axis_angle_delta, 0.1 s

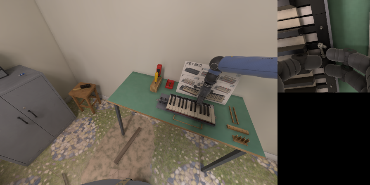R 800 -386 31, -4 -3 -100, 90 -44 -2, 5, tips 0 -15 158, 15 13 160, -15 13 160. Base. Camera 131 2 703, 71 14 -69, 19 -98 -1

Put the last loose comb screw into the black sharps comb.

position: 0.1 0.0 0.0; rotation: -0.25 0.95 0.19 0.1; gripper: 0.6; thumb: 0.0 0.0 0.0; index: 0.0 0.1 0.1; middle: 0.0 0.0 0.0
base: 0.0 0.0 0.0
